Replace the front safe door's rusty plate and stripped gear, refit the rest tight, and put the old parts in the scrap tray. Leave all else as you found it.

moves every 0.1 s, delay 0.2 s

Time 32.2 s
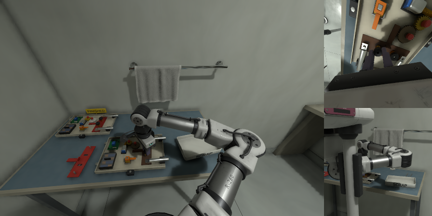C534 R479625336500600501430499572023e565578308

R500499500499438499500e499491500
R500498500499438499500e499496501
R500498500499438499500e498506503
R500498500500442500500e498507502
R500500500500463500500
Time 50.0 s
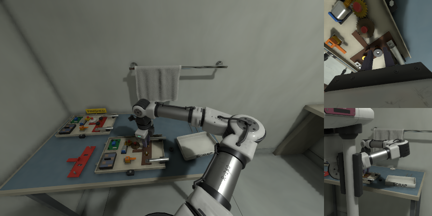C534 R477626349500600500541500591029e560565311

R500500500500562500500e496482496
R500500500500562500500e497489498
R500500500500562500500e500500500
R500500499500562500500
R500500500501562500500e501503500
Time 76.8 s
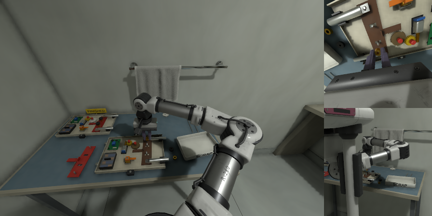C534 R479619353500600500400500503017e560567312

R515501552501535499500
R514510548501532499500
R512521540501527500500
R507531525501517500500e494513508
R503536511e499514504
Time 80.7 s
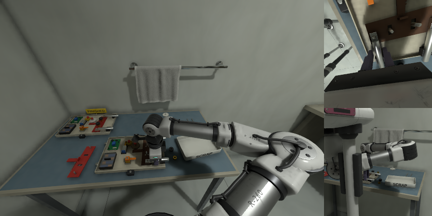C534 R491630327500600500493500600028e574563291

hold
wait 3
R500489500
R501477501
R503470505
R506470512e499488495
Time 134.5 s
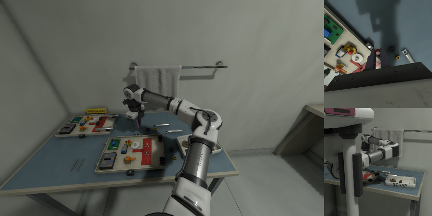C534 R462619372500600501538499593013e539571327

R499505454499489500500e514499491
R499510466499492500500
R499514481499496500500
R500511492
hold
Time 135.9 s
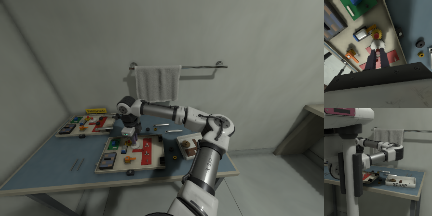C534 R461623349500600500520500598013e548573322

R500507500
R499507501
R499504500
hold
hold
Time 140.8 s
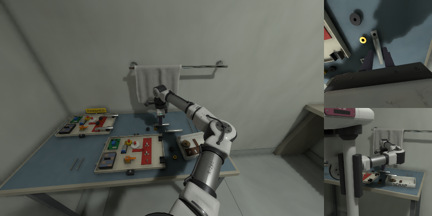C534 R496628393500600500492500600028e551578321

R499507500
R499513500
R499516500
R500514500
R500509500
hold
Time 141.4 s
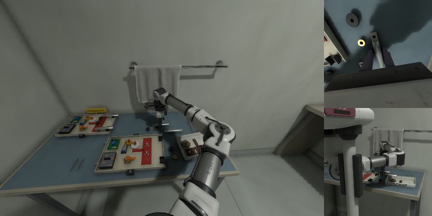C534 R495633393500600500492500600028e551581321

hold
R500500500500500500472
hold
hold
hold
hold
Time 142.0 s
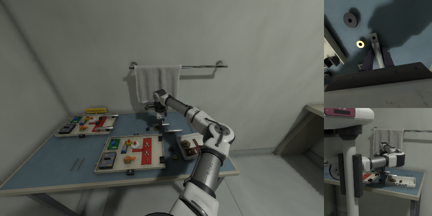C534 R495634393500600500492500600027e551582321

hold
R500489500
R500477500
R499466497e499481500
R498464490e502479497
R495471476e510485491
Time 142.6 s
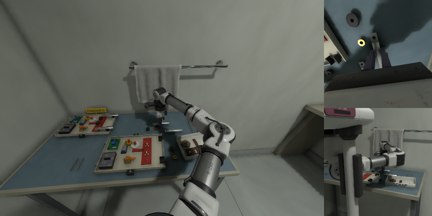C534 R495630393500600500492500600017e551580321

R492484461e516492486
R491492453e520497483
R490498449e519499483
R490503451e518503484
R491508455e515504486
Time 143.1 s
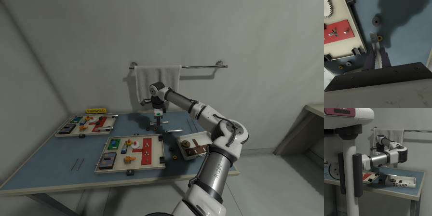C534 R492619378500600501492499600017e557574316

R494514471
R497517486
R499512496
hold
hold
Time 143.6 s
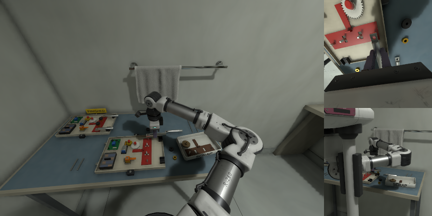C534 R488624360500600500492500600017e563577310

hold
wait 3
R499501499
R499503499
R499506500
R500507500500500499500
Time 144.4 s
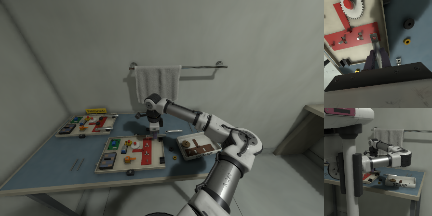C534 R488625360500600500492500600017e563578310

R500507500
R500508500
R500508500
R500507500
R500504500
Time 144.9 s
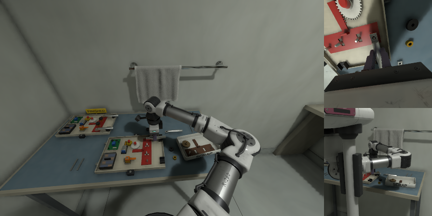C534 R488629360500600500492500600017e563580310

hold
hold
R500501500500500500511
hold
hold
hold
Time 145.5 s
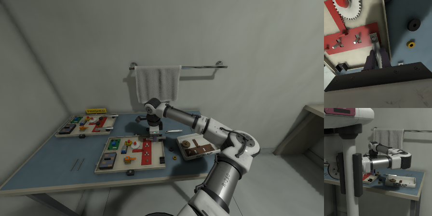C534 R488631360500600500492500600017e564581310

hold
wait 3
R500489500
R501478500e500486499
R505472503
R512474508
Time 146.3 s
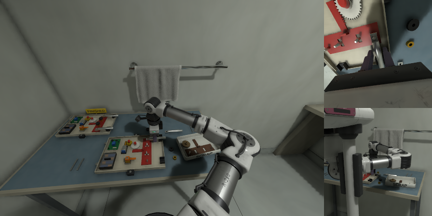C534 R488628360500600500492500600028e563581310

R524482516
R536491524
R542497528e508500491
R543501528e506499493
R539508525e506503493
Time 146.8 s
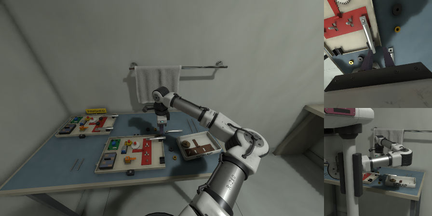C534 R500619368500600500492500600028e565576307

R534517522e504507496
R521522515
R509521507
R503515501
hold
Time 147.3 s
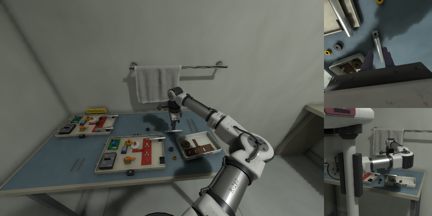C534 R516626378500600500492500600028e568578305

R500500500
hold
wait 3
R499507500
R499514500
R499517500
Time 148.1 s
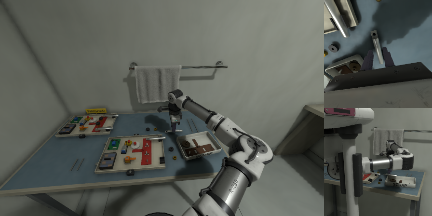C534 R517628378500600500492500600028e568580304

R500515500
R500509500
hold
hold
R500499500500500500472
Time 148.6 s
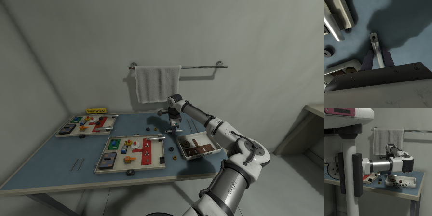C534 R516635378500600500492500600028e568584304

hold
hold
hold
hold
hold
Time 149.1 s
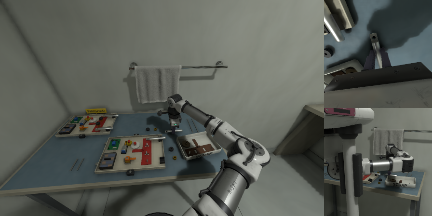C534 R516635378500600500492500600017e568584304

R500489500
R499476500e500486499
R498464497e499480500
R496460491e500479498
R489466478e503482494
R483477465e508480486
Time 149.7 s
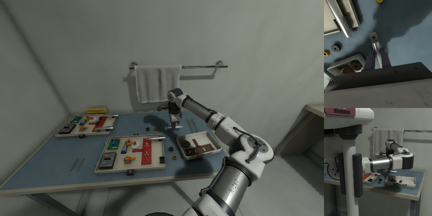C534 R516624378500600500492500600017e568580304

R479487456e510476481
R477494452e509482482
R476499450e508492485
R475501450e507496488
R476501450e505496490
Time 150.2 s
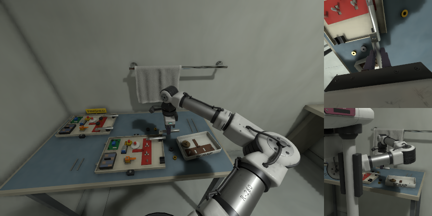C534 R506615358500600501492499600017e572569297

R476502451e503496493
R477507453e502499496
R479514458e501502499
R486520472e501507501
R493521486e500509502
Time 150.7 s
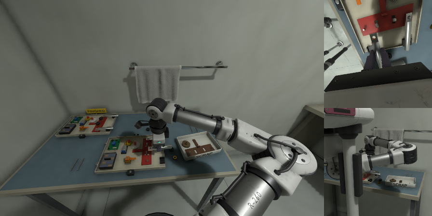C534 R493618332500600501492499600017e574568292

R497514495e500507502
R499505499e501502500
hold
hold
hold
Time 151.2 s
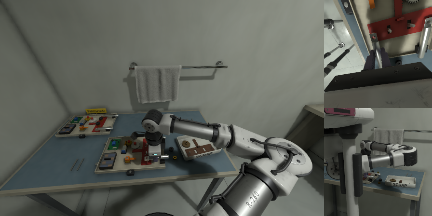C534 R491625327500600500492500600017e575570293

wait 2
R500501500
R500503500
R500505500
R500506500
R500507500
R500508500
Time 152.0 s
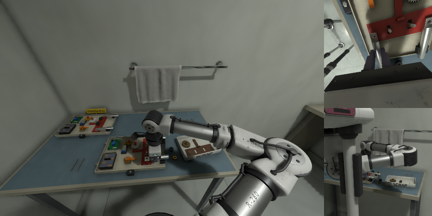C534 R491626327500600500492500600017e575571293

R500508500
R500508500
hold
R500501500
hold
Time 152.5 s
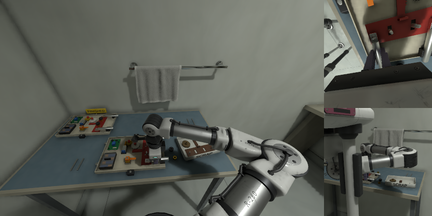C534 R491630327500600500492500600017e575573293

hold
R500500500500500500511
hold
hold
hold
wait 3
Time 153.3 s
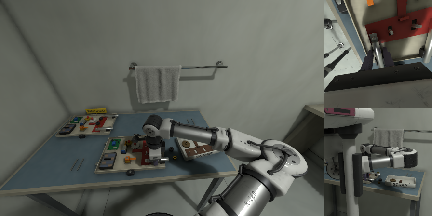C534 R491631327500600500492500600028e575574293

hold
R500489500
R501477500
R507473501
R517478504e507491484
R532487508e514497472
R545496510
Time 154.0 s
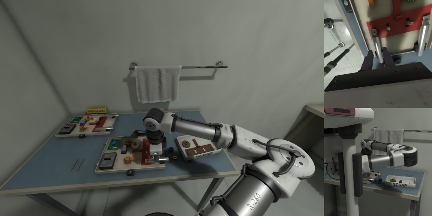C534 R492623327500600500492500600028e575571292

R547507510
R540516509
R525522506e507514483
R511523502e503509492
R503515500
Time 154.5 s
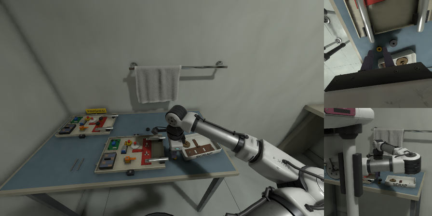C534 R512623332500600500492500600028e583575276

R501506500
hold
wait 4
R499505500
R499510500
R500512500
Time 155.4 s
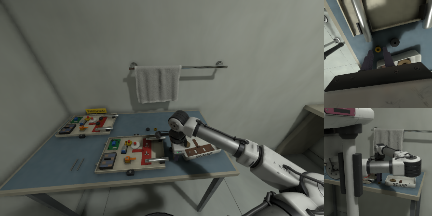C534 R515629332500600500492500600028e584578274

R500510500
R500506500
hold
hold
R500500500500500500472
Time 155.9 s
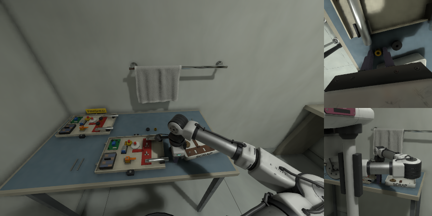C534 R515634332500600500492500600028e584581274

hold
hold
hold
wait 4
R500489500
R500478500
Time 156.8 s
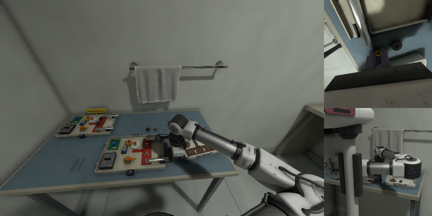C534 R515634332500600500492500600017e584581274

R497468501
R491465501e494479510
R476472502e488477523
R461482504e483482536
R452492505e477485544
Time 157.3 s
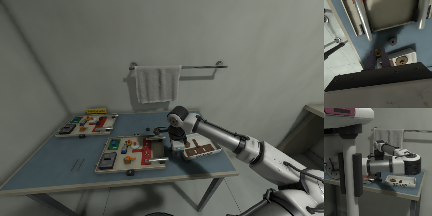C534 R513623333500600500492500600017e583575276

R449498505e473488546
R449502505e471492545
R452505505e470493541
R464510504
R477513502
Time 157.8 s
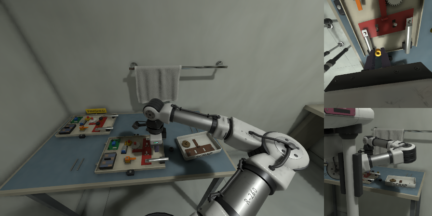C534 R489618335500600500492500600017e571567297

R490509500
R497503500
hold
hold
hold
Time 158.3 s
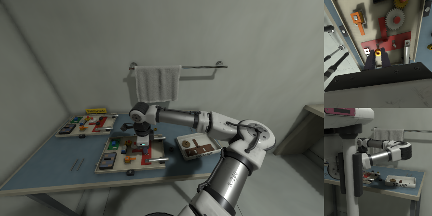C534 R478622336500600500492500600017e564567307

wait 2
R500503500
R500506500
R500507500
R501507500
R501510500
R500513500
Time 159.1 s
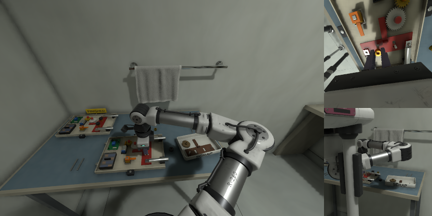C534 R478624336500600500492500600017e564568307

R499513500
R500512500
R500508499
R500503500
hold
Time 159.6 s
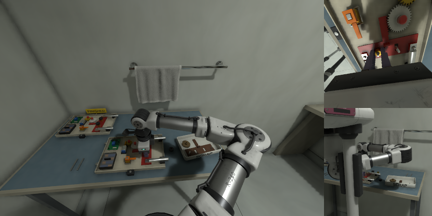C534 R478630336500600500492500600017e564571307

hold
R500501500500500500511
hold
hold
hold
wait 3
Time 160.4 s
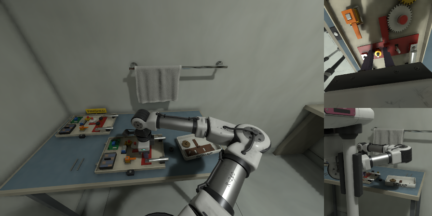C534 R478631336500600500492500600028e565572307

hold
R500488500e500490498
R501476502
R502469510500496500500
R504472520500491500500
R506481535500483500500
R509490547499477500500e491504511
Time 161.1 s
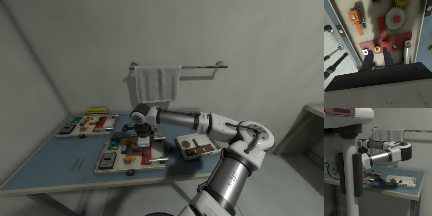C534 R479623338500600500490500600028e564568307

R510497554499474500500e488506514
R510499554500474500500e486506515
R510502554501474500500e485509516
R510505553501474500500e484509516
R509515548501477500500e485512515
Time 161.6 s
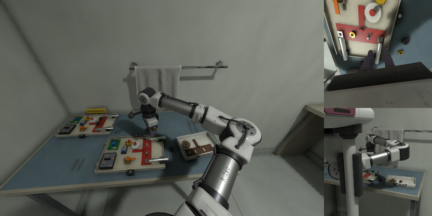C534 R483617361500600499453501588028e559569313

R507524539501481500500e487515513
R504529524501489500500e493516508
R502527511e498512503
R501517503501499500500e500508501
hold
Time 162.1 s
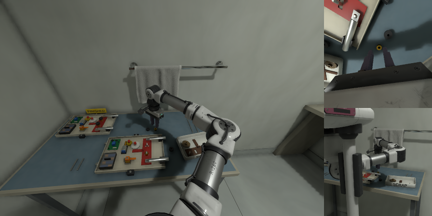C534 R487626382500600499425500566028e552576320

hold
R500500500
hold
hold
hold
R500505500
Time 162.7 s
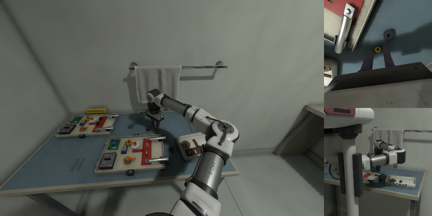C534 R487630383500600500424500565028e552578320

R500510500
R499513500
R499511500
R500507500
hold
hold
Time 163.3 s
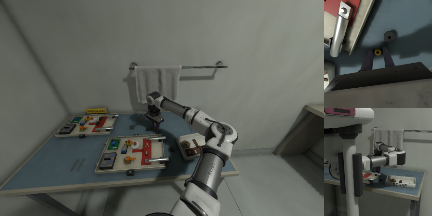C534 R487634383500600500424500565028e552581320

R500500500500500500472
hold
hold
hold
hold
hold
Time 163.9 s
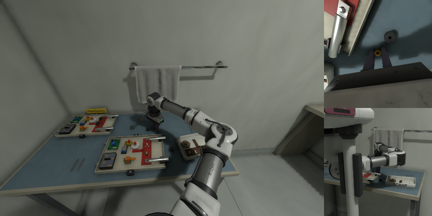C534 R487635383500600500424500565018e553581320

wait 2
R500489500
R500478499
R499468497e499481499
R497465492500498499500
R494471478499487499500
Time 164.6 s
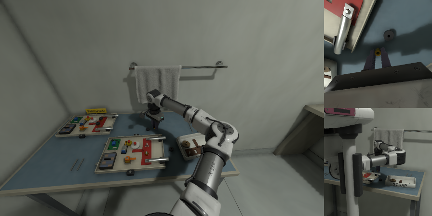C534 R487629383500600500424500565017e552579320

R490482464499474500500
R488492455499468501500e513499489
R486498452499467500500e513499489
R486502451499467500500
R487505453499469500500
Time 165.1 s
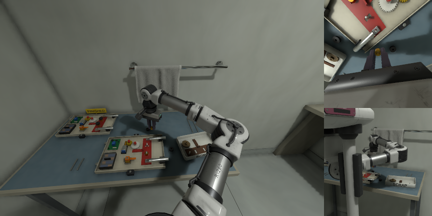C534 R483618367500600500406500534017e556573316

R490510465499477500500
R494513479499486500500
R497510491
R499504497500498501500
hold
